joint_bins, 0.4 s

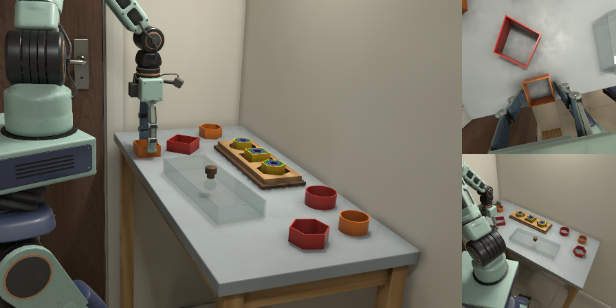R joints -60 41 -43 117 46 39 7, 421 181 38, 1 0 -100, -35 -94 -1, 76. Torso joints 345. Base. Camera -462 -1088 522, 65 69 -31, 74 -67 6

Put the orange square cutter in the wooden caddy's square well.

128 128 128 128 128 128 128 112 128 128 128 128
